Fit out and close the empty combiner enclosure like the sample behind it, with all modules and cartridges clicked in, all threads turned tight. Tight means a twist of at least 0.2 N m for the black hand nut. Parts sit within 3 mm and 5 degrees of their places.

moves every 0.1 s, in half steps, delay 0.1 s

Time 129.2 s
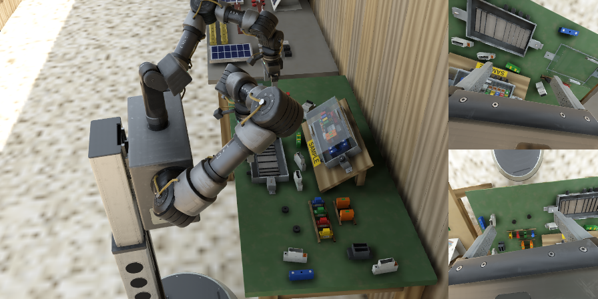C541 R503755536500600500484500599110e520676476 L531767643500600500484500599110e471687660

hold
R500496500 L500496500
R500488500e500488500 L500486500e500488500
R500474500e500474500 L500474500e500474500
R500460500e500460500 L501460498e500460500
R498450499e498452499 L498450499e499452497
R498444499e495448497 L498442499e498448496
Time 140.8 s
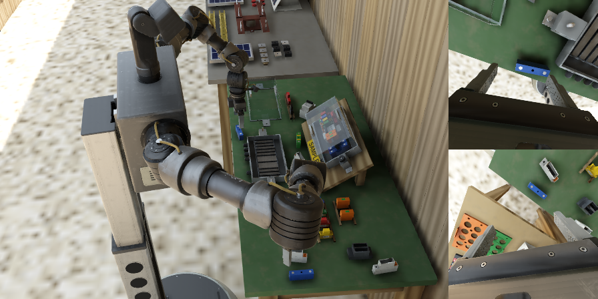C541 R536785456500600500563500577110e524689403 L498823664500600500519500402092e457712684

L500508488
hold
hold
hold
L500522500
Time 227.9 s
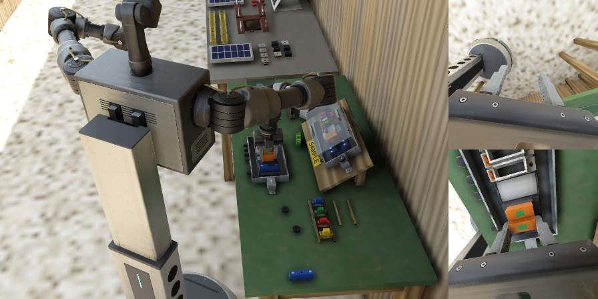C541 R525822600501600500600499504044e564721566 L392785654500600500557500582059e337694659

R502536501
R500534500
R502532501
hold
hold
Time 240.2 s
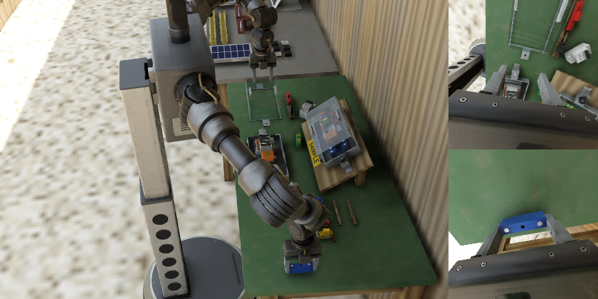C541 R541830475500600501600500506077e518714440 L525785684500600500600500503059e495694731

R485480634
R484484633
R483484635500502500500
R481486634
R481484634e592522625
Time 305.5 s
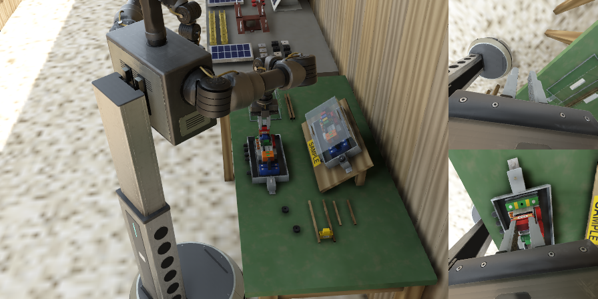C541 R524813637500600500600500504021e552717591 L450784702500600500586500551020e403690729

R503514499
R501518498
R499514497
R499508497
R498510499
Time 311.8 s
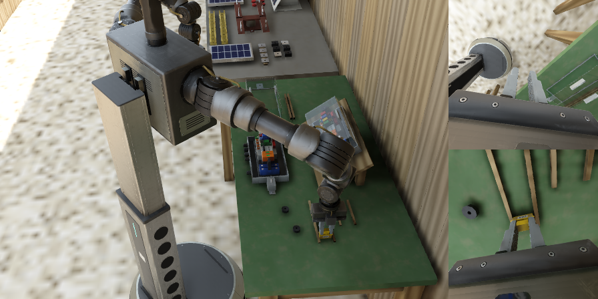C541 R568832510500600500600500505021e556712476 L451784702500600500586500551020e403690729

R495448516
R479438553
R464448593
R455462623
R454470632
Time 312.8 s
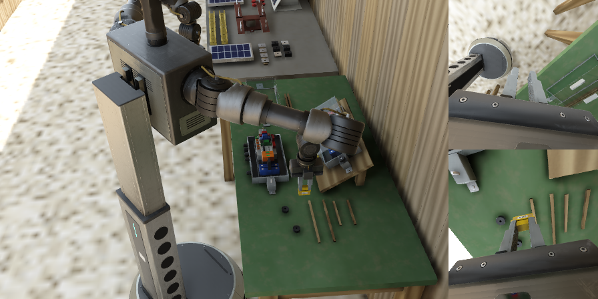C541 R553815552500600500600500504021e569714502 L451784702500600500586500551020e403689729

R450476631
R451474629
R452474630
R451476629
R451476629
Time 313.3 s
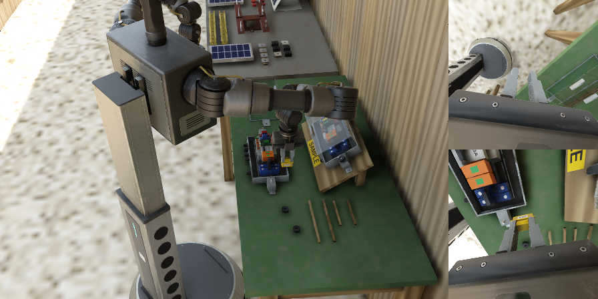C541 R541809584500600500600500504021e574714541 L451784702500600500586500551020e403689729

R450478631e464470647
R450484631e455462641
R452500628
R456518616
R471538578
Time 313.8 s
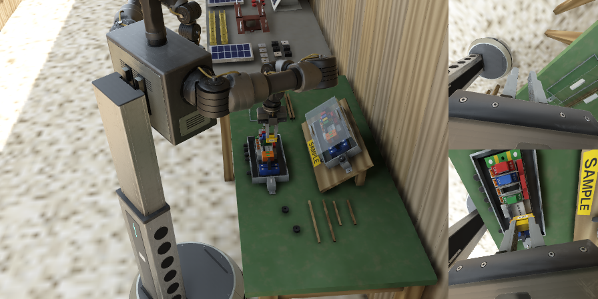C541 R528805616500600500600500504021e564709576 L450784702500600500586500551020e403690729

R487548537
R499538506
hold
R501502498
hold
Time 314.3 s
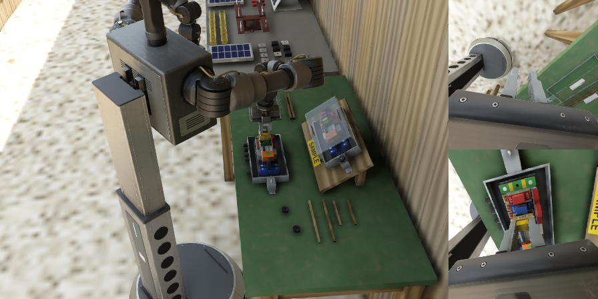C541 R524813627500600500600500504021e557716585 L451784702500600500586500551020e403690729

hold
hold
R503502499
R504506498499500502500
R502514497
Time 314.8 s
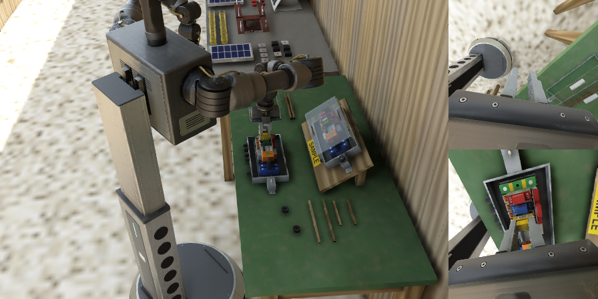C541 R524814627500600500600500504021e557716585 L450784702500600500586500551020e403690729

R501518498
R499514502
R500508504
R499510502
R500516500
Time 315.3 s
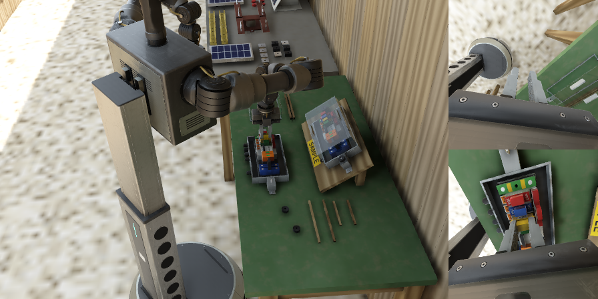C541 R525816627500600499600500504021e557718585 L450784702500600500586500551020e403690729

R500516500
hold
hold
hold
hold
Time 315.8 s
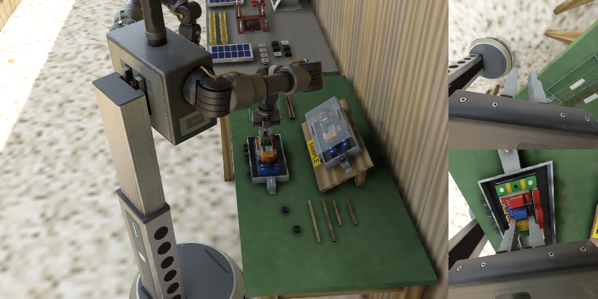C541 R525819627499600499600501504021e556719585 L451784702500600500586500551020e403690729

hold
R500508500
R500516500
R500518500
R500512500
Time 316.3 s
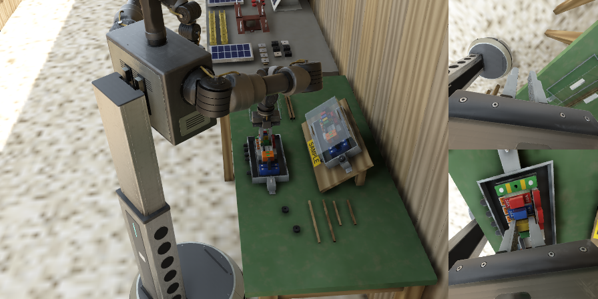C541 R525820627500600499600500504021e556720585 L451784702500600500586500551020e403690729

R499502502
R499500502500500500510
R499498502500500500509
hold
hold
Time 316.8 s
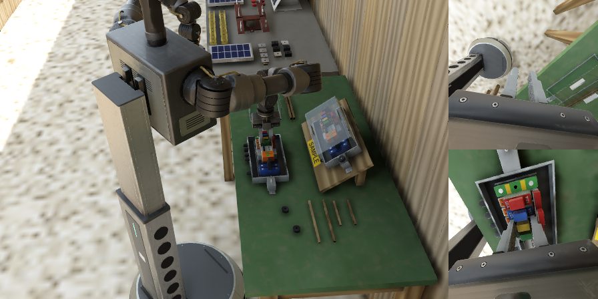C541 R525821627500600500600500504030e556721585 L451784702500600500586500551020e403690729

R499496497 L503500499500500500506
R499478497 L520506503500502500500
R503454495 L541516509500506500500
R517436473 L571526518500512500500
R533432443 L594534523500518500500
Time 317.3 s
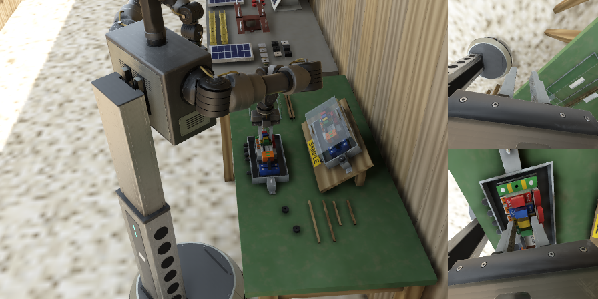C541 R524817627500600500600500504030e557718585 L454786703500600500587500550026e406690729

R546440413 L610540523500524500500e596518486
R553446399e554448404 L617542523501528498500e605520478
R555454391 L616540525503530499500
R557454392 L615542526501532498500
R554458393 L614542528501532498500
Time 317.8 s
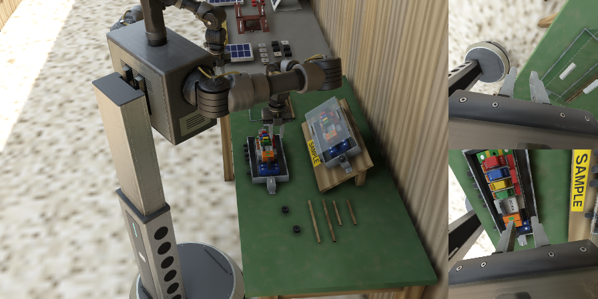C541 R535802607500600500600500504030e569706565 L480795709500600500595501531026e430695725

R555456395 L615544531501530498500
R555458395 L608546527501526498500
R556458394e507462366 L599548523501522498500
R552458396500500500500e497464367 L570546515503516499500e574538445
R547460405e488468378 L542538512503510499500
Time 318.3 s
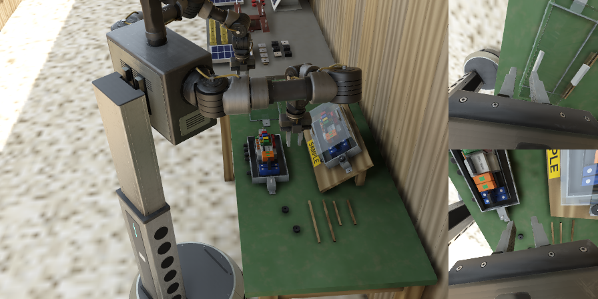C541 R549791581500600500600500504030e575697533 L507807716500600499600500508026e455705712

R539468425 L515522507
R525480447 L502510504
R513488475
hold
hold
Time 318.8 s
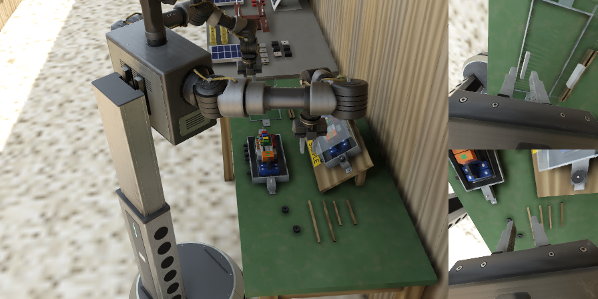C541 R558785564500600500600500504030e572692510 L512812717500600500600500503026e461709707

hold
hold
L502520501
L503540502
L503550502
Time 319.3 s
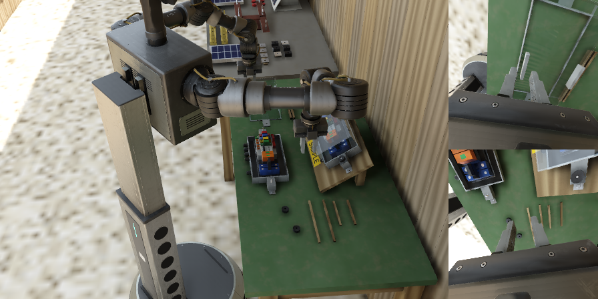C541 R558785564500600500600500504030e572692511 L513813717500600500600500504026e461710706

L503540502500500500474
L501524503
L500510500
hold
hold
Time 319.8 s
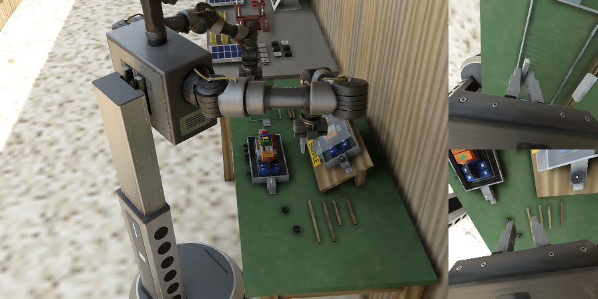C541 R558785564500600500600500504030e572692511 L513821718500600500600500504008e464717703

hold
hold
hold
L499472497
L500444493
L502408478
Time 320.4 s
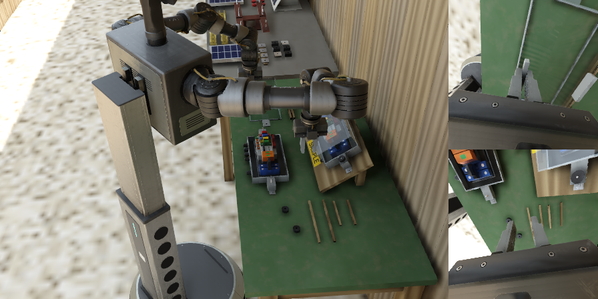C541 R558785564500600500600500504030e572692511 L513821717499600500600501504008e463716703

L496392453
Re500502500 L497398418e482420522
L494422391e495438509
L495454370
L497472364
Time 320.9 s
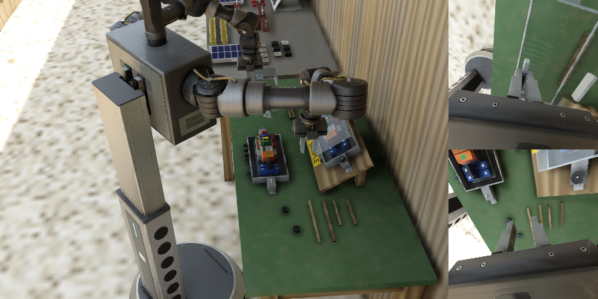C541 R558785564500600500600500504030e572692511 L513799703500600501600500504008e460699708

L497488360
L495492359
L494494360e547502454
L494492360
L494494360
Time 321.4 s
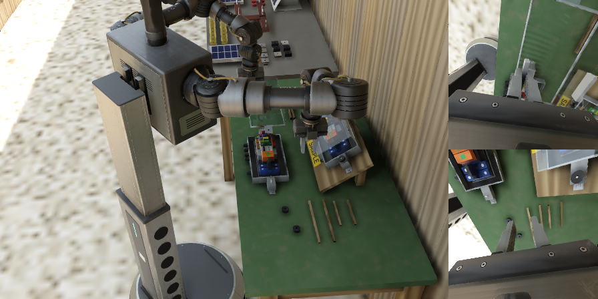C541 R558785564500600500600500504030e572692511 L512795669499600501600501504008e468698701

L494494360
L494494360498500499500
L493494362
L494500365e550510407
L495510370e546516402
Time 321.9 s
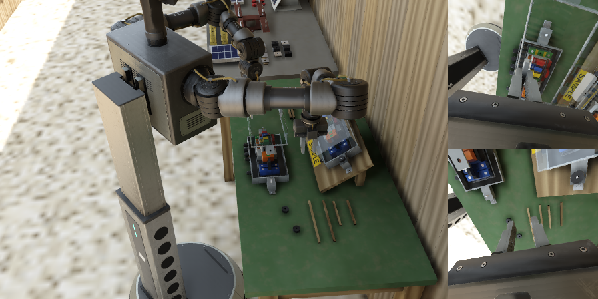C541 R558785564500600500600500504030e572692511 L511794635499600500600501504008e482701682

L496532404e532528421
L497552444
L499560483499500497500
L500556500
L500534504
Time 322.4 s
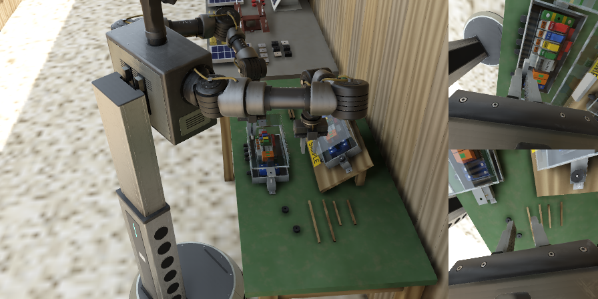C541 R558785564500600500600500504030e572692511 L510803614499600500600501504008e490709665

hold
hold
hold
hold
L500504504499500497500
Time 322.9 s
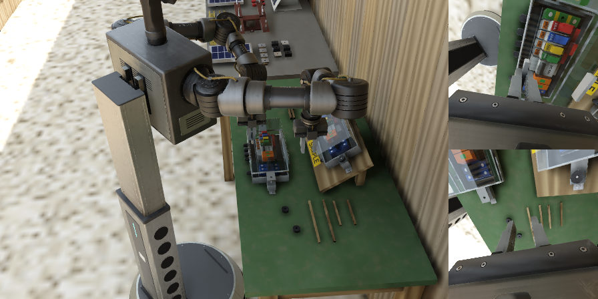C541 R558785564500600500600500504030e573692511 L510808614500600500600500504008e489712665

L501512506498502496500
L502518504
L502516501
hold
hold
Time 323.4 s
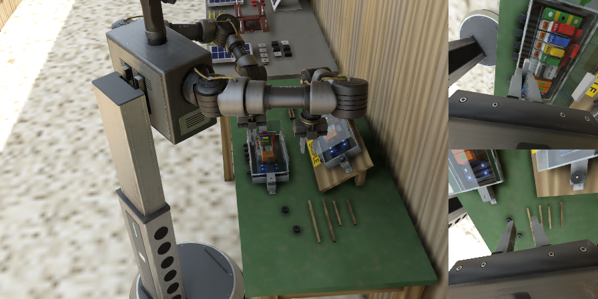C541 R558785564500600500600500504030e572692511 L510811615501600499600499503008e489714666

L500498500
L500498500
hold
L500504500
L500512500
L500516500
L500514500
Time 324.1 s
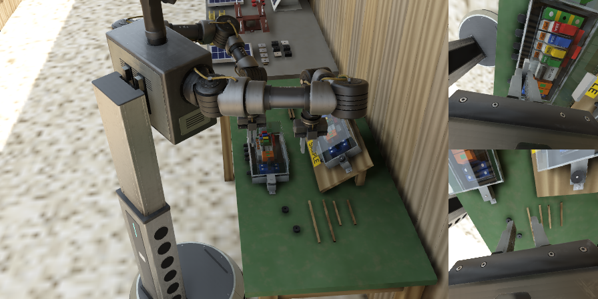C541 R558785564500600500600500504030e572692511 L510813615501600499600499503008e488716665

L500506500
L500500500
L500500500498500499511
hold
hold
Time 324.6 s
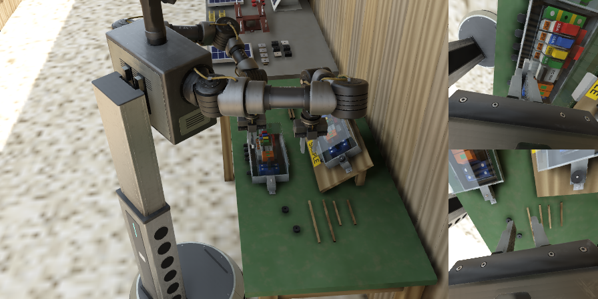C541 R558785564500600500600500504030e572692511 L510814615501600500600499503008e488717665

hold
hold
hold
R496508491500500500509 L498486499
R491524473 L497464501
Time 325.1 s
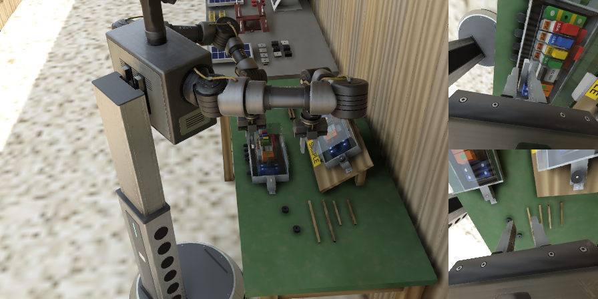C541 R558785564500600500600500504030e572692511 L510814615501600499600499503019e488717665

R483546447 L487444520
R476568422 L463440552
R471582407 L441448584e466456589
R466588399 L430462602501500503500e451458606
R467586402 L426472609
